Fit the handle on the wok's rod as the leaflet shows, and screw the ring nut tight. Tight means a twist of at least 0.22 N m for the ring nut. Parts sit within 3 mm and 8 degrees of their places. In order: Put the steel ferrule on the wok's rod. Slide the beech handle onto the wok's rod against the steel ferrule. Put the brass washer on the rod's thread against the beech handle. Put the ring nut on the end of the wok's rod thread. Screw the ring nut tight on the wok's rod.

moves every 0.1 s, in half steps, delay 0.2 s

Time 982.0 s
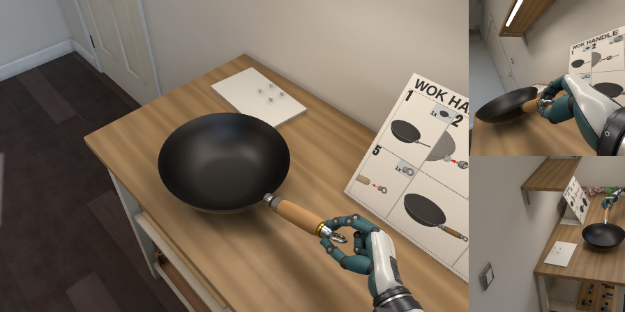C547 R538654340434538565549457576016t515530624i524561625m506562625r490543556l478541551e537658214

R498500501463522543500
R498498501457526549500
R498498501451528556500t503511497i498495498m500493497
R498498501444532566500t503513497i498494498
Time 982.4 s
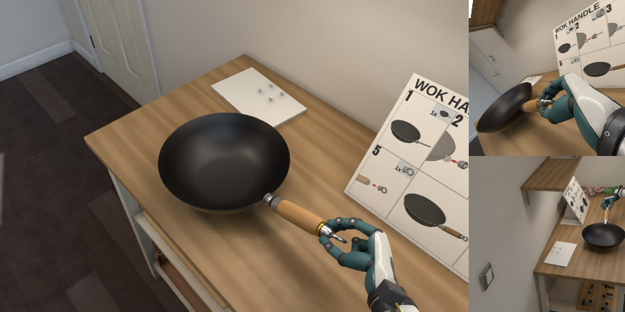C547 R538654340433536565564484575016t514530624i524561625m506562625r490543556l478541551e533663215

R498500501435538578500t503511497
R497500499428542584500i499494498
R497498499425542587500t502513496i499493498
R496498499423542588500t502515496i499492498m500492497
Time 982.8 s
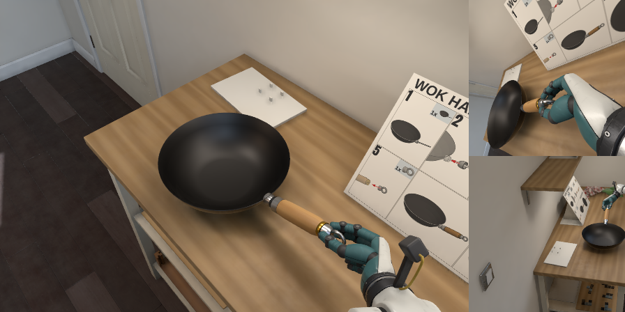C547 R538654340432531567573539556016t515530624i524561625m506562625r490543556l478541551e531665222

R496498499425540587500t503516495m500491496
R495498497425540587500
R495496497426540589500i498493497
R495496497435536578500
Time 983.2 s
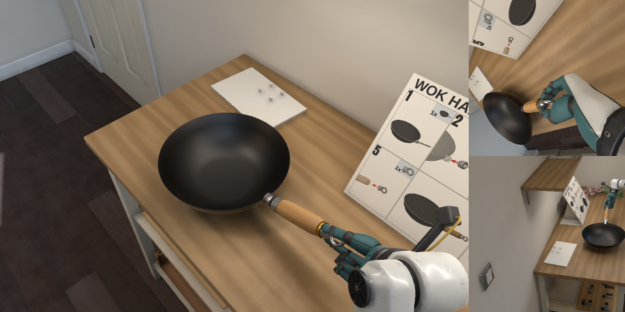C547 R538654340436526572537593499016t514530624i524560625m506562625r490543556l478541551e533661238

R495494497446528561500
R495496497467518540500
Rt503511497i499495499m499494497
hold
